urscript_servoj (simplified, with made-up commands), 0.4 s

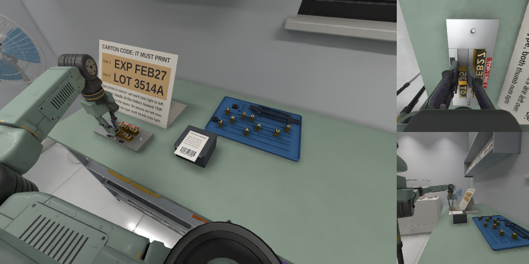R joints -100 102 87 80 79 95 115, 528 502 874, 0 0 -100, 100 -10 0, 17. Torso joints 588. Base. Head 21 46. Camera 231 28 1318, 64 24 -73, 35 -94 0
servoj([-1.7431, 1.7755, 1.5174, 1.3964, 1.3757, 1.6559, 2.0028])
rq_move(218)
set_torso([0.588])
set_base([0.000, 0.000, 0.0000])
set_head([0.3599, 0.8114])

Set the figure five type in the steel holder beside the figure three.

servoj([-1.7397, 1.7700, 1.5235, 1.4019, 1.3807, 1.6503, 1.9956])
rq_move(230)
set_base([0.000, 0.000, 0.0001])
